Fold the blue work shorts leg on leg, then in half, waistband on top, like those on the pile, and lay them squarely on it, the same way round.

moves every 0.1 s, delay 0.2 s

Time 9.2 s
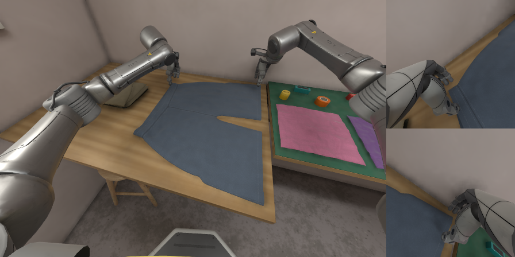C548 R583598420500600500527500596059t512513634i525588635m506588635r489589631e612551316 L475598423499600500472500404060t512487634i525411635m506411635r489411631e414569331 E503548

R500510500 L499510499
R500509500 L499510499
R500508499 L499508499
R499507499 L500507499
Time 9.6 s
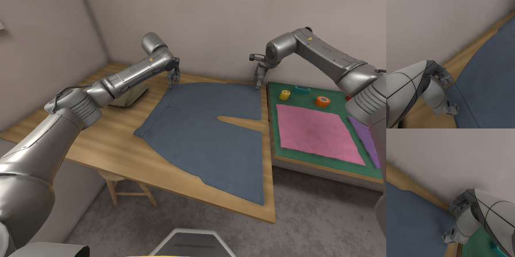C548 R583604421500600500527500596059t512513634i525588635m506588635r489589631e612554316 L475604423499600500472500404060t512487634i525411635m506411635r489411631e414572330 E503548

R499506499 L499505499
R499504499 L499504499
R499502498 L499502499
hold
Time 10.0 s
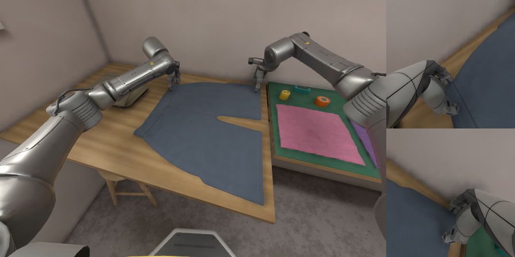C548 R583606421500600500527500596059t512513634i525588635m506588635r489589631e612555316 L475606423499600500472500404060t512487634i525411635m506411635r489411631e414574330 E503548

hold
R500498499
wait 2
R499500499 L500500499
R499501499 L500501499
R499502499 L499502498
